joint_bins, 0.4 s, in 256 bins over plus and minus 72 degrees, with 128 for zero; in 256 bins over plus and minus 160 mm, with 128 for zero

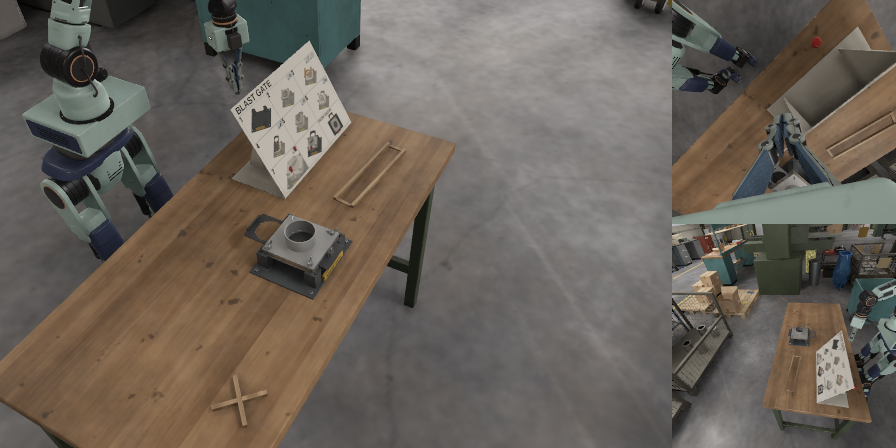R joints -85 24 -67 108 -155 -63 -144, 402 218 281, 1 1 -100, 47 89 1, 2. Torso joints 437. Base. Camera 1295 -865 1140, -33 61 -72, 89 47 -1

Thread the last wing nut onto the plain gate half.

152 136 130 110 133 116 118 0 128 128 128 128
